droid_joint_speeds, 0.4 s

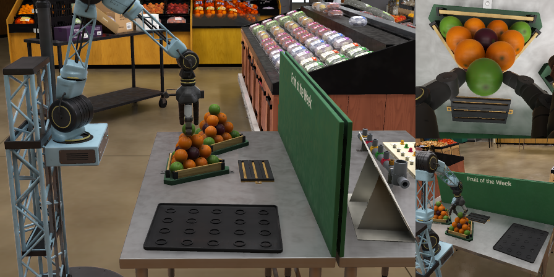R joints 26 9 32 126 -6 46 -78, 530 33 201, 0 0 -100, 3 100 0, 51, tips 0 -39 176, 30 98 175, 0 35 178, -30 94 176. Torso joints 486. Base. Camera 487 -2325 845, 5 96 -28, 100 -5 -1

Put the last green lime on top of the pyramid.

[-0.01, 0.02, -0.01, 0.01, -0.02, -0.02, 0.02, 0.76, 0.000, 0.000, 0.000, 0.000, 0.000, 0.000, 0.000, 0.000, 0.000, 0.000, 0.000, 0.000, 0.000, 0.000, 0.000, 0.000]
